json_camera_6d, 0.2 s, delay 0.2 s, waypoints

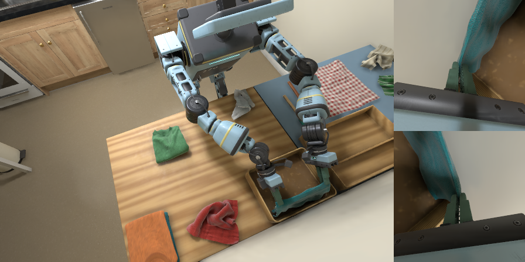R 321 274 724, 40 91 8, 5 7 -100, 4. L 519 203 754, 27 96 7, -28 1 96, 6. Base. Camera 1704, -5 -47 -88
{"right": {"position": [0.321, 0.274, 0.724], "rotation": [0.917, -0.399, 0.022, 0.052, 0.066, -0.996], "gripper": 0.004}, "left": {"position": [0.519, 0.203, 0.754], "rotation": [-0.923, 0.276, -0.270, -0.279, 0.006, 0.960], "gripper": 0.006}, "base": [0.000, 0.000, 0.000]}

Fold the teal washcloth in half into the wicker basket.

{"right": {"position": [0.314, 0.264, 0.743], "rotation": [0.918, -0.396, 0.020, 0.092, 0.162, -0.982], "gripper": 0.000}, "left": {"position": [0.513, 0.194, 0.772], "rotation": [-0.920, 0.283, -0.272, -0.309, -0.094, 0.946], "gripper": 0.007}, "base": [0.000, 0.000, 0.000]}
